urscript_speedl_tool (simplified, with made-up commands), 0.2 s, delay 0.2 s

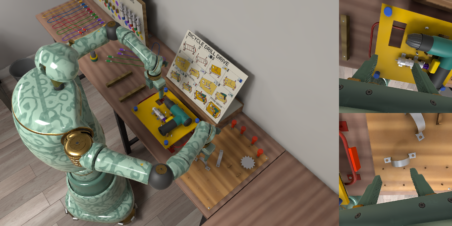R 141 1247 612, -1 100 0, 77 1 -64, 60. L -71 1163 922, 2 100 1, 64 0 -77, 72. Base. Camera 1349, 0 83 56, 100 0 0

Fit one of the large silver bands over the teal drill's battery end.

right: speedl(in_tool([0.005, 0.002, 0.006, 0.00, 0.00, 0.00]), a=5)
right: rq_move(116)
left: speedl(in_tool([0.008, -0.239, -0.036, 0.00, 0.00, 0.00]), a=5)
left: rq_move(89)
set_base([0.000, 0.000, 0.00])
